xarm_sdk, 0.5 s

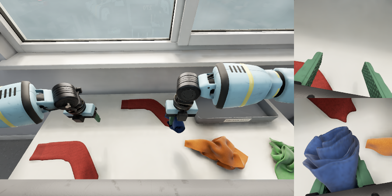R 426 -129 922, -1 0 -100, 0 -100 0, 32. L 464 279 880, 17 0 -99, 0 -100 0, 70. Base. Head 0 48. Camera 156 -2 1379, 67 0 -74, 0 -100 0
right.set_servo_cartesian([426.4, -128.8, 921.7, -179.7, 0.4, -0.2])
right.set_gripper_position(249)
left.set_servo_cartesian([464.0, 279.1, 879.6, -179.8, -9.6, -0.1])
left.set_gripper_position(544)
base.move(0.0, 0.0, 0.0)
head.move(0.0, 48.0)

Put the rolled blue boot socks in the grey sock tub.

right.set_servo_cartesian([426.1, -127.7, 922.1, -179.8, 0.4, -0.2])
right.set_gripper_position(245)
left.set_servo_cartesian([463.7, 280.2, 879.4, -179.9, -9.7, -0.1])
base.move(14.0, -42.8, 0.0)
head.move(0.0, 47.9)
